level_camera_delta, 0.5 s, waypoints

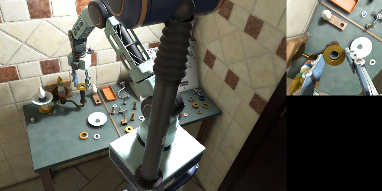R -242 871 1023, 0 100 0, 94 0 -35, 56. Base. Camera 1049, 6 67 74, 100 -9 0

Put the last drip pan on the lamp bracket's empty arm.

R500533499500500500496 B500500500
